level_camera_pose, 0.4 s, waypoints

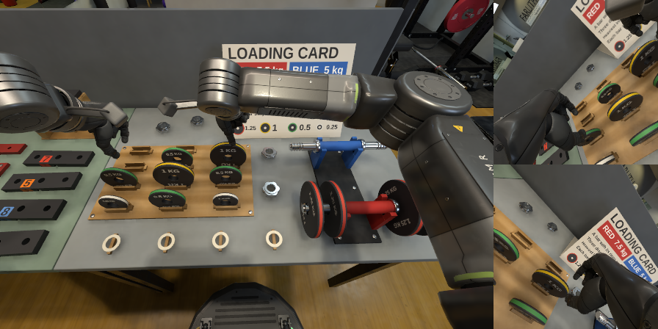R -37 372 390, 15 99 0, -9 2 100, 19, tips 15 24 125, 15 70 125, 6 44 74, -10 40 66, -22 39 59. L -286 332 313, -14 99 0, -4 -1 -100, 19, tips 15 -23 124, 15 -70 125, 7 -44 74, -10 -40 66, -22 -39 59. Base. Head -2 47. Camera 1323, 0 79 62, 100 0 0
R491593347515599500491502600019t500500500i500500500m500500500r500500500l500500500 L428583328486599500496499400019t500500500i500500500m500500500r500500500l500500500 B500500500 E500500

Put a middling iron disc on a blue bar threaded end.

R486594349515599501497500600019m500499500 L424584329485599500503500400019l501499499
